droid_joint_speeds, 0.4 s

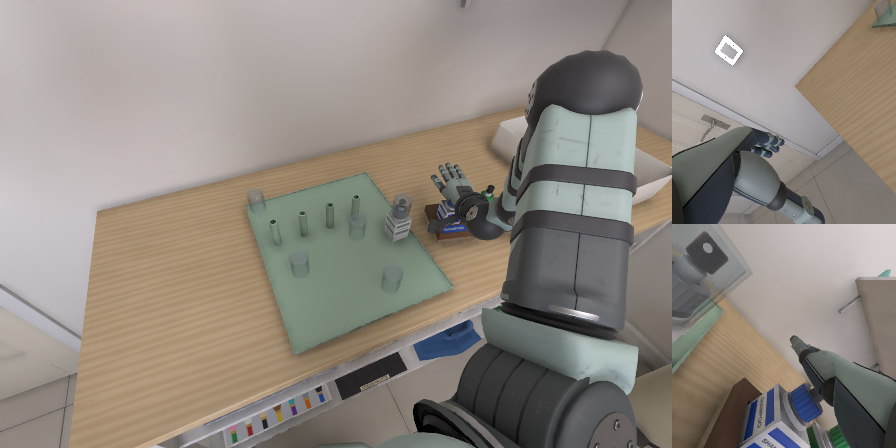R joints 137 38 -43 113 -33 48 -28, 434 -564 63, 37 -27 -89, 74 -49 46, 25, tips 46 87 62, 22 121 82, 4 129 85, -15 122 81. L joints 157 -8 -42 124 -39 -5 -15, 456 329 202, 0 0 -100, -100 0 0, 81, tips 13 10 103, 18 -89 104, 3 -89 105, -11 -90 102. Torso joints 668. Base. Head -33 48. Camera 116 -38 600, 56 -36 -75, -54 -84 0

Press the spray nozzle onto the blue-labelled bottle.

[0.46, -0.43, -0.32, 0.22, 0.25, -0.50, 0.36, 0.70, 0.000, 0.000, 0.000, 0.000, 0.000, 0.000, 0.000, 0.000, 0.000, 0.000, 0.000, 0.000, 0.01, 0.02, -0.02, 0.02, -0.01, 0.01, -0.04, 0.00, 0.000, 0.000, 0.000, 0.000, 0.000, 0.000, 0.000, 0.000, 0.000, 0.000, 0.000, 0.000, 0.002, 0.000, 0.000, 0.000, 0.00, 0.00]
